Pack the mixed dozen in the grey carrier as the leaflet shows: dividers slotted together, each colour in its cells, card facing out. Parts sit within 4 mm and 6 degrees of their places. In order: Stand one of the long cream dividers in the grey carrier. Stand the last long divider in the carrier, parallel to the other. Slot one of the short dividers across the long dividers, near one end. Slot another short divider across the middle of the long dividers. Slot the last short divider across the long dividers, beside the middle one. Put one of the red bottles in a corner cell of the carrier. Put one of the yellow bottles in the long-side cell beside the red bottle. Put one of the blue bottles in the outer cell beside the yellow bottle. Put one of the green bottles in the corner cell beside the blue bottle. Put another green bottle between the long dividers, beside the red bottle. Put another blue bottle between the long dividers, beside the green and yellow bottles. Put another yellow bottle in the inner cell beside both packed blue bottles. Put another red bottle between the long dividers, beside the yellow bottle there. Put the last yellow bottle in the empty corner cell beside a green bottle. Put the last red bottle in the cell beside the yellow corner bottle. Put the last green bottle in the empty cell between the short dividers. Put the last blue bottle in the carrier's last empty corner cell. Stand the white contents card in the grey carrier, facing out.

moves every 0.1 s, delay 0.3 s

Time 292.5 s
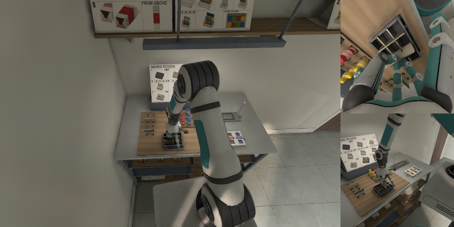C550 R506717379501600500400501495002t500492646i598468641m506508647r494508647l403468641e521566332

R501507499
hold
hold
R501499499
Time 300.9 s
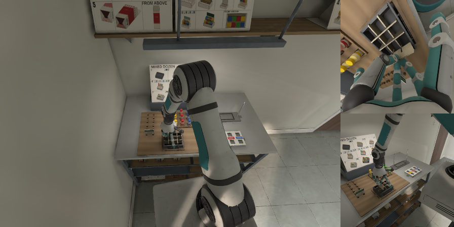C550 R498714379498600500400498496002t500493647i597469641m506508648r493509647l402468641e518564330

R501511499
R501510499
R501508499
R501506500
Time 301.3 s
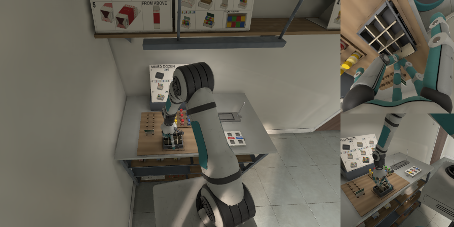C550 R498718379497600500400497496002t500493647i597469641m506508648r493509647l402468641e517567332

R501504499
hold
Rm495493496r505496497
hold
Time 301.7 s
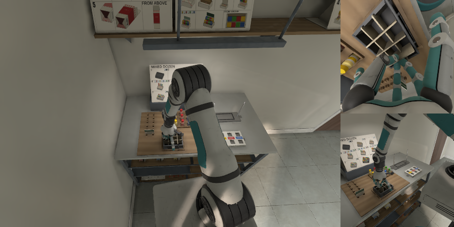C550 R498722379497600499400497496002t500493647i597469641m506508648r493509647l402468641e517570334

R501499500
R501503500r504495497
R501507499t500504498m496495497r503497498
R501507499t500501499m499498499r501499499
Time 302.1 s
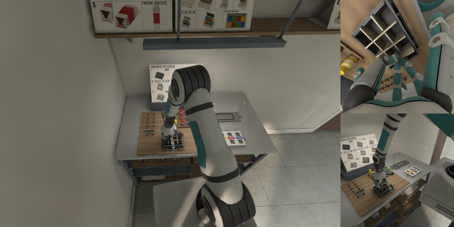C550 R498722379497600500400497496002t500493647i597469641m506508648r493509647l402468641e517570334

R501505499t500499500m500501500r500501500
hold
Rt500499500m501501500r499501500
Rm501501500r499501500
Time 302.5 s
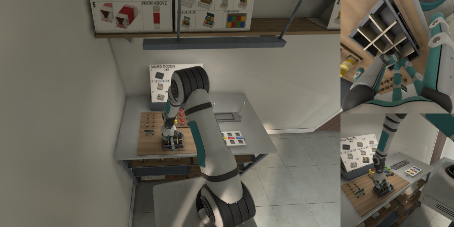C550 R498725379497600500400497496004t500493647i597469641m506508648r493509648l402468641e516572335

R502498499t500497500m503503500r498503500
R502491499t500494500i505498497m504505500r496505500l495498497
R502483501501502500500t500498500i508497495m502501500r498502500l492498495
R506478505500508500500t500497500i510497493m501502500r498502500l491497493
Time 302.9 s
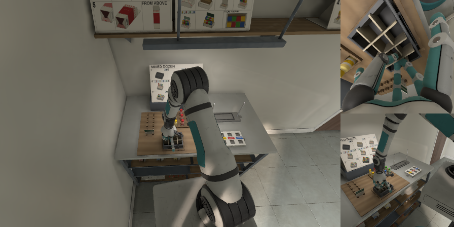C550 R498725379497600500400497496005t500491647i597469641m506509648r493510647l402468641e516572335

R510478511500514500500t500495499i509497493m502503499r498503499l492497493
R515483519499522500500t500491499i507498494m504506499r496506499l493498494
R518489524499528500500t500489500i505498495m505508500r494508500
R520492525499530500500m504506500r496506500l497499497
